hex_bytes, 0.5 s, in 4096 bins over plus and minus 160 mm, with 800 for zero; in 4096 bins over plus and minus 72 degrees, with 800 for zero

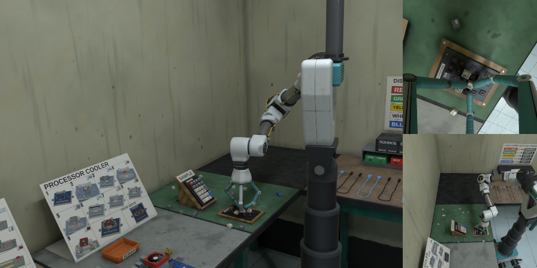R 132 712 1444, 0 100 0, 77 0 -64, 14, tips 0 -13 167, 12 7 167, -12 7 167. Base. Camera 724, -1 24 97, 100 6 0

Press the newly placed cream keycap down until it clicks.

7F680785B800800800FFF80087B8007A67D67FF8597D17FF800800800
